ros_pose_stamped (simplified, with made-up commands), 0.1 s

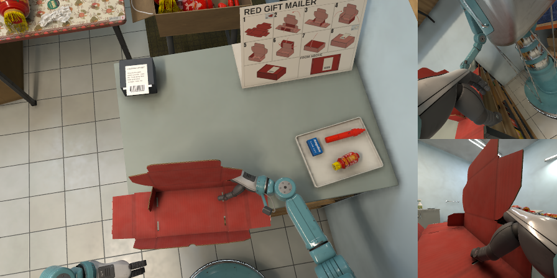R 482 -24 827, -12 81 -57, 80 42 43, 53, tips 21 13 126, 18 80 126, 4 83 125. L 284 274 880, 1 -17 -99, -2 99 -17, 57, tips 15 -11 124, 21 -83 125, 4 -83 125. Base. Camera 302 35 1952, 30 -6 -95, -18 -98 0
right_pose: {position: {x: 0.4819, y: -0.0236, z: 0.8270}, orientation: {x: -0.376, y: -0.802, z: -0.388, w: 0.255}}
right_gripper: {position: 0.0527}
right_thumb: {thumb_x: 0.0208, thumb_y: 0.0135, thumb_z: 0.1257}
right_index: {index_x: 0.0180, index_y: 0.0797, index_z: 0.1259}
right_middle: {middle_x: 0.0042, middle_y: 0.0827, middle_z: 0.1251}
left_pose: {position: {x: 0.2837, y: 0.2742, z: 0.8801}, orientation: {x: -0.010, y: 0.996, z: -0.086, w: 0.002}}
left_gripper: {position: 0.0571}
left_thumb: {thumb_x: 0.0150, thumb_y: -0.0108, thumb_z: 0.1244}
left_index: {index_x: 0.0209, index_y: -0.0826, index_z: 0.1255}
left_middle: {middle_x: 0.0040, middle_y: -0.0833, middle_z: 0.1253}
base: {forward: 0.0000, left: 0.0000, turn_left: 0.000}

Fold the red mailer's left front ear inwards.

right_pose: {position: {x: 0.4780, y: -0.0209, z: 0.8185}, orientation: {x: -0.375, y: -0.804, z: -0.387, w: 0.250}}
right_gripper: {position: 0.0672}
right_thumb: {thumb_x: 0.0003, thumb_y: 0.0020, thumb_z: 0.1222}
right_index: {index_x: 0.0221, index_y: 0.0840, index_z: 0.1254}
right_middle: {middle_x: 0.0037, middle_y: 0.0827, middle_z: 0.1252}
left_pose: {position: {x: 0.2941, y: 0.2763, z: 0.8449}, orientation: {x: -0.009, y: 0.996, z: -0.085, w: 0.000}}
left_gripper: {position: 0.0577}
left_thumb: {thumb_x: 0.0149, thumb_y: -0.0107, thumb_z: 0.1244}
left_middle: {middle_x: 0.0040, middle_y: -0.0830, middle_z: 0.1254}
base: {forward: -0.0001, left: 0.0000, turn_left: 0.000}
